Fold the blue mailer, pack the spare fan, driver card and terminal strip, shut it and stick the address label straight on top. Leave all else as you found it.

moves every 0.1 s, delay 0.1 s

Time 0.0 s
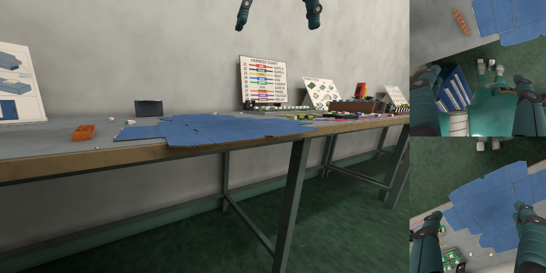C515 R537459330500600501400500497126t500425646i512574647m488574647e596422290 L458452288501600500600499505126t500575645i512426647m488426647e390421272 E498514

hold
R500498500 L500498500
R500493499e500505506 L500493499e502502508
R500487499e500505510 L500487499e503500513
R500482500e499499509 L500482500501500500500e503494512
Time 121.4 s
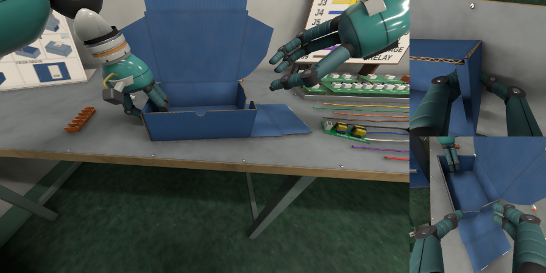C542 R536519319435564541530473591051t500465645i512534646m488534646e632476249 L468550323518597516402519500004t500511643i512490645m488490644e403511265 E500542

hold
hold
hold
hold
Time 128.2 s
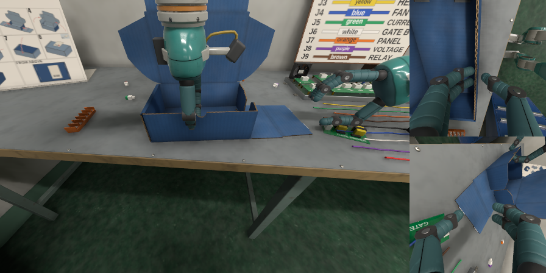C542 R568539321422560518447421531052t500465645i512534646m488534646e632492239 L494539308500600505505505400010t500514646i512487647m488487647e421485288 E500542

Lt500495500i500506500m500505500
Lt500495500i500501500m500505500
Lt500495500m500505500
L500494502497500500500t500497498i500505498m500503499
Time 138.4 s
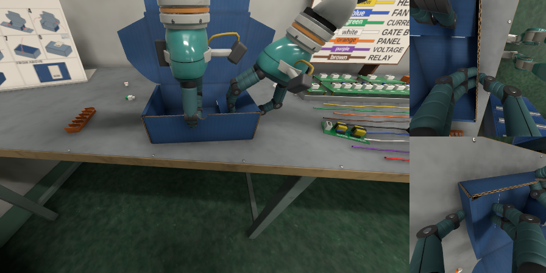C542 R524541322464592517407464493044t500470644i512531645m488530646e610488272 L494540308500600504506504400000t500507645i512493646m488494646e422485288 E500542

R500506500501500486500t500503500i500495500m500497500 Lt500476485i500519491
R500506500501500487500t500503500i500495500m500497500
R500505500500500488500t500503500i500495500m500497500
R500504500500500488500t500503500i500495500m500497500
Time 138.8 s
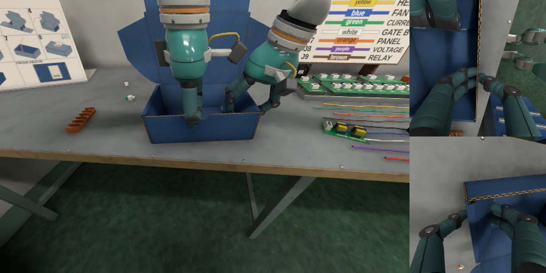C542 R524543322482597519402483493037t500474645i512528646m488527646e603486278 L494540308500600504506504400000t500507645i512493646m488494646e422485288 E500542

R501505501501500488500t500503500m500497500
R501506501500500490500t500503499i500496500m500497500
R502507502499500496500t500503499i500495500m500497500
R503508503498500501500t500504500i500495500m500497500
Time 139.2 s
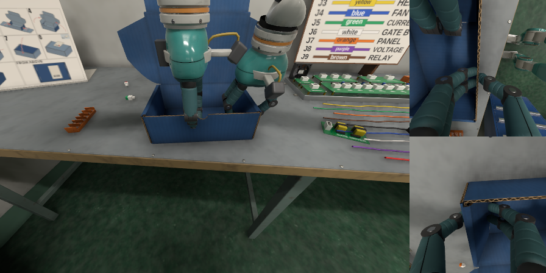C542 R524545322496598519400497493031t500476644i512525646m488524646e596485282 L494540308500600504506504400000t500507645i512493646m488494646e422485288 E500542

R503510503498500504500t500504500i500495500m500496500
R502509503498500504500t500505499i500494499m500496499
R501505503499500503500t500506499i500493499m500494499
R501503502t500507498i500492498e502498500
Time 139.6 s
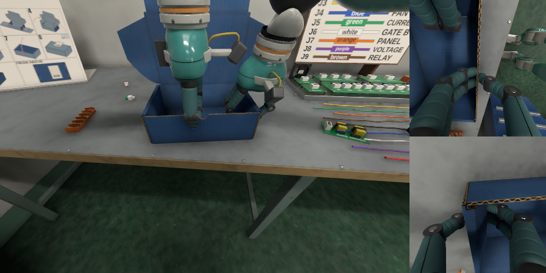C542 R525548323491598516401492493026t500479644i512523646m488522646e597487281 L494540308500600504506504400000t500507645i512493646m488493646e422485288 E500542

Rt500507498m500493499
Rt500508497i500491498m500493498
Rt500509497m500492498
Ri500490498
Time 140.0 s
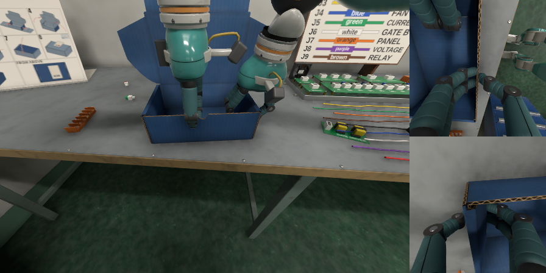C542 R525548323490598516401491493024t500480644i512522646m488521646e597486281 L494540308500600504506504400000t500507645i512493646m488493646e422485288 E500542

Rt500510497m500491498
R503502501t500511496i500489497
R504502501
Rt500513496i500488497m500489497
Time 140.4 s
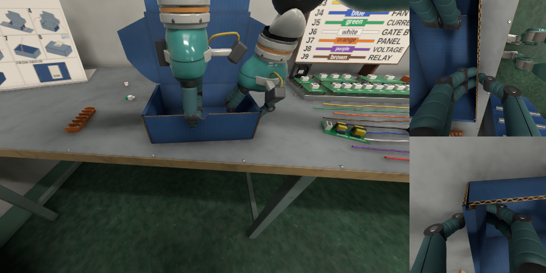C542 R525548323490598516401491493023t500481644i512521646m488520646e598486281 L494540308500600504506504400000t500507645i512493646m488493646e422485288 E500542

hold
Rt500514495i500486496m500488496
R502503501499500499500
Rt500515493i500484495m500486495
hold
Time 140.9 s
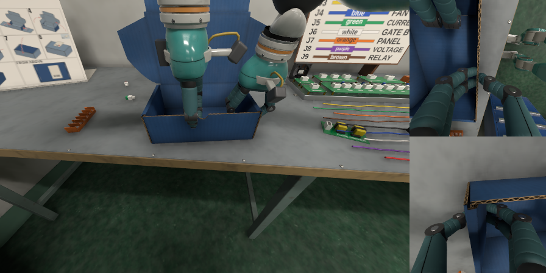C542 R525548323490598515401491493022t500482644i512521646m488520646e598486281 L494540308500600504506504400000t500507645i512493646m488493646e422485288 E500542

Rt500516493i500483495m500485495
hold
Rt500518492i500482494m500484495
hold
